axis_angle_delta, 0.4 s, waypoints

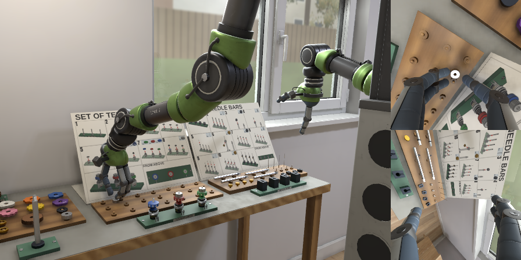R 456 -266 256, 69 -8 -72, 72 4 69, 126, tips 0 -75 146, 12 74 147, -12 74 147. L 540 375 43, 0 0 -100, 89 46 0, 23, tips 0 21 146, 12 -20 146, -12 -20 147. Base. Camera -420 669 423, 84 -50 -19, -51 -86 2

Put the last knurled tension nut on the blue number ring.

right position: 0.0 0.0 0.0; thumb: 0.0 0.0 0.0; index: 0.0 0.0 0.0; middle: 0.0 0.0 0.0
left position: 0.0 0.0 -1.6; gripper: 2.3; thumb: 0.0 0.0 0.0; index: 0.0 0.0 0.0; middle: 0.0 0.0 0.0
base: 0.0 0.0 0.0
